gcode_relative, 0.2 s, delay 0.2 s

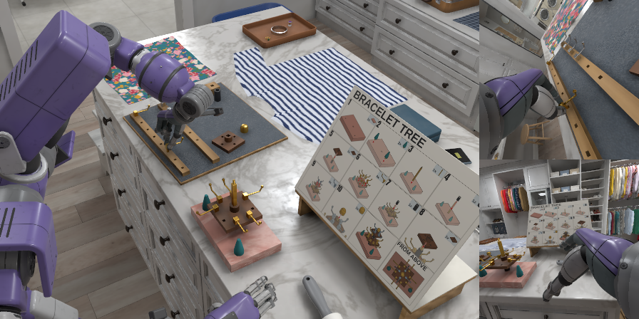R 474 -220 1041, 20 74 -64, 91 11 41, 96, tips 15 -12 123, 21 106 124, 4 106 125, -13 107 122. L 359 397 955, -30 -13 -95, 41 -91 0, 0, tips 15 -35 124, 16 -57 126, 6 -44 71, -10 -41 62. Base. Camera 388 -826 1904, 11 76 -64, 99 -15 0

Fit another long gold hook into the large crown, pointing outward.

T2 G91 G1 X7.7 Y-24.0 Z35.6 A-0.1 B-0.6 C-14.6 S0.5
T2 M100 (middle) 0.1 -0.2 -2.3
T2 M100 (ring) 0.0 -0.5 -1.6
